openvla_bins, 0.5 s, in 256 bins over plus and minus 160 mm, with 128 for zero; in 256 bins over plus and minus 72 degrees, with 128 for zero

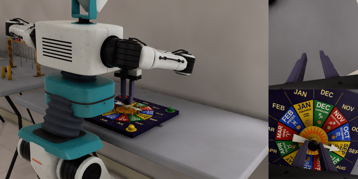R -35 55 1526, -3 96 29, 85 17 -49, 31. L -356 -74 1784, -4 96 29, -88 10 -47, 40. Base. Camera 573, 4 -96 -29

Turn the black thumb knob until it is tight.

128 128 128 127 156 137 2 128 128 128 128 128 128 79 128 128 128
